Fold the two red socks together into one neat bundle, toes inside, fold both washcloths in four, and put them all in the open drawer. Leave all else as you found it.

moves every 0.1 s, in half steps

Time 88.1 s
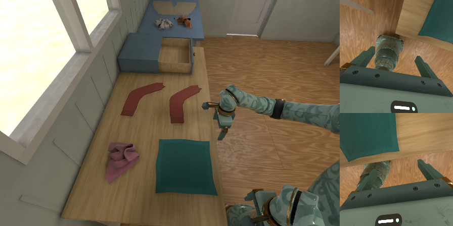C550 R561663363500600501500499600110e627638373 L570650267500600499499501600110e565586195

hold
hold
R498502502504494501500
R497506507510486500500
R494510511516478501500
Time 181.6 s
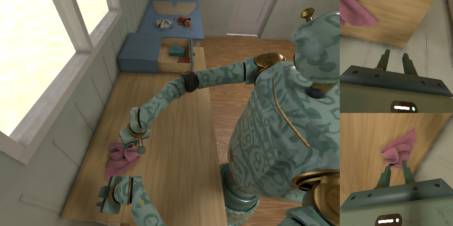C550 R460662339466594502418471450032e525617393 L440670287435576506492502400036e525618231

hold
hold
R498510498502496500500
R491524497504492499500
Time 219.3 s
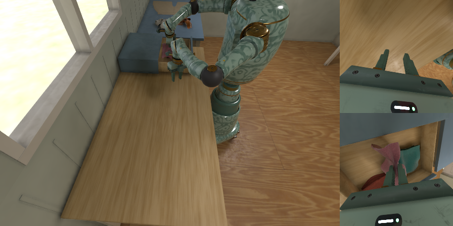C550 R503667562503589546507454589010e546608592 L515666457500600500587500550040e548608392

R495530470500500500500
R496524476498500500500
R497514484
R501506494
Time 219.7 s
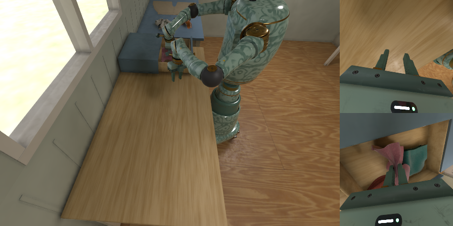C550 R502672557503589545507455589010e545612587 L515666457500600500587500550040e548608392

hold
R500500500
hold
hold
R500498500
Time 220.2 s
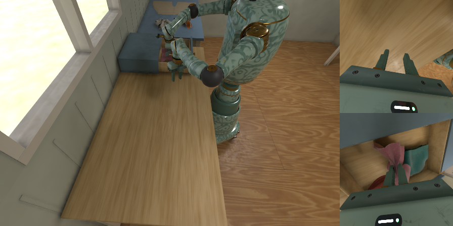C550 R502672557503589545507455589010e545612587 L515666457500600500587500550040e548608392

R501490496496500501500
R502480487490500500500
R502466477482500501500
R504456467474500503500
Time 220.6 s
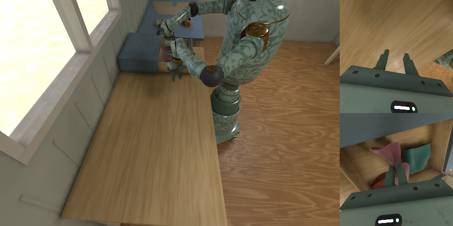C550 R502667553502593536507464593010e545610589 L515666457500600500587500550040e548608392

R504450453468500502500e505492517
R502452443466502502500
R499466437468502502500
R497478436472500503500
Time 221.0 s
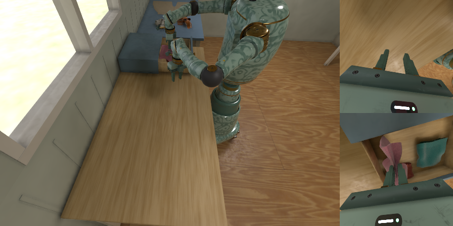C550 R502658540501599513508487599010e545608591 L515666457500600500587500550040e548608392

R496494446478500502500
R495506460486500500500
R494518479490500500500
R495526495492500501500
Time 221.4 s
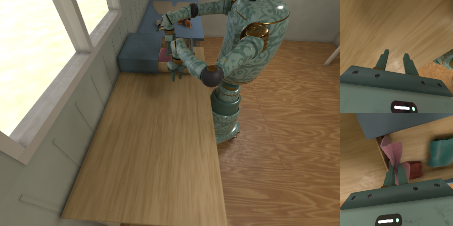C550 R501660533501600503508496600010e545611588 L515666457500600500587500550040e548608392

R497532509492500501500
R497536515492500501500
R497540517490500502500
R497542515488500502500
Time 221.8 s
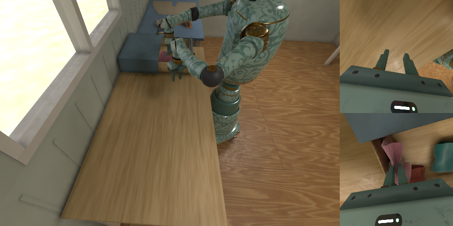C550 R500669536500600497507503600010e548618591 L515666457500600500587500550040e548608392

R497540519484500503500
R498536525478500502500e536546532
R499532531472500503500
R500532536472500503500
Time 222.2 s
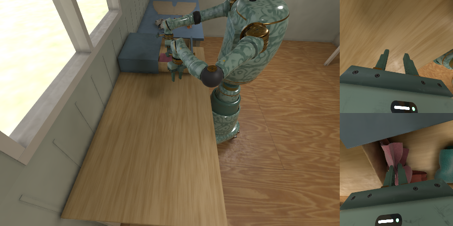C550 R500677542499598481507519598010e555627597 L515666457500600500587500550040e548608392

R499532541472502503500
R500534545474502503500
R502534546476500502500
R502532546480500502500
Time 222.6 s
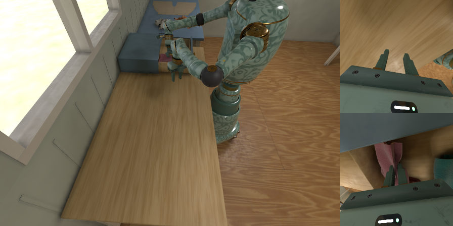C550 R500684552498593463507537593010e564633605 L515666457500600500587500550040e548608392

R502532544482500503500
R503530542484500503500
R504522532488500502500
R502514520492502501500
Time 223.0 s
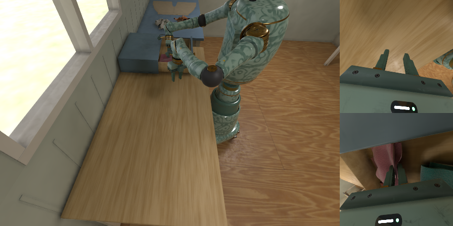C550 R500689560496589454506546588010e570637609 L515666457500600500587500550040e548608392

R500508510
R501502504500500498500
hold
hold
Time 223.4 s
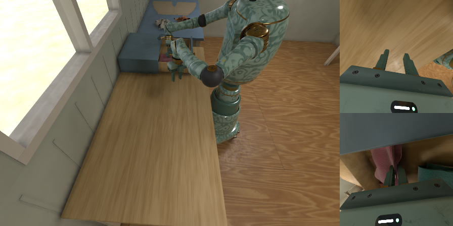C550 R500690561497589454507546588010e570637609 L515666457500600500587500550040e548608392

hold
R501492492502500502500
R501482482508500501500
R500466467514498500500
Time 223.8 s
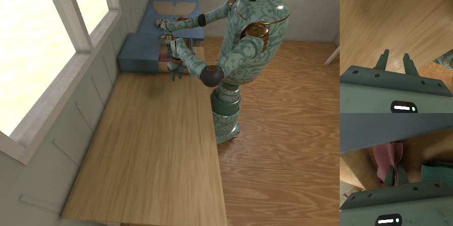C550 R500688558497591458507543590010e569636609 L515666457500600500587500550040e548608392

R500452455518498499500
R501446451524500498500
R503442451526500497500
R503438451528500497500
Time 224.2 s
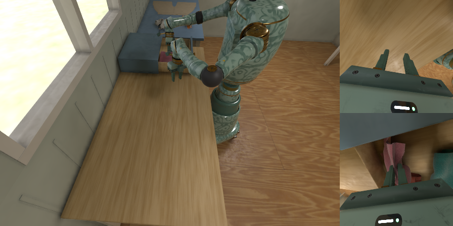C550 R501676548498596474507526596009e561630605 L515666457500600500587500550040e548608392

R504434453528500497500
R506428456528500497500
R507422462526500495500
R509414468522498496500
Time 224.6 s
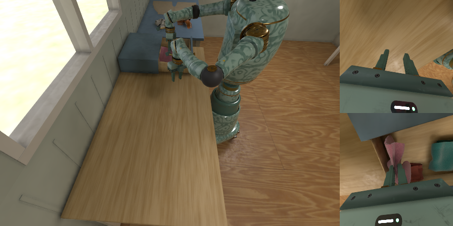C550 R502660538499600493507507599009e550617597 L515666457500600500587500550040e548608392

R509410472518498497500
R516410475510500498500e476430480
R522418476504500499500e486440488
R542436476502500500500e493448497
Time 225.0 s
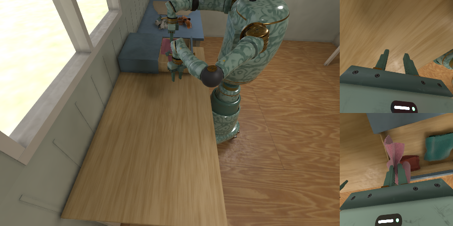C550 R506641533499600499507501600009e545602593 L515666457500600500587500550040e548608392

R561454475e499458506
R575472477e504468511
R579484478e504476509
R564490483
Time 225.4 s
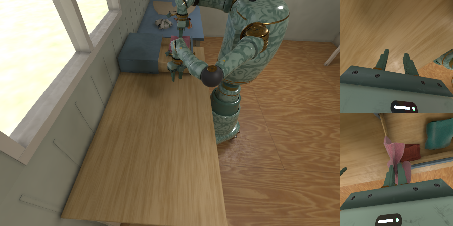C550 R522636528499600499507501600009e545594595 L515666457500600500587500550040e548608392

R543496488
R521498494
R508500499
hold
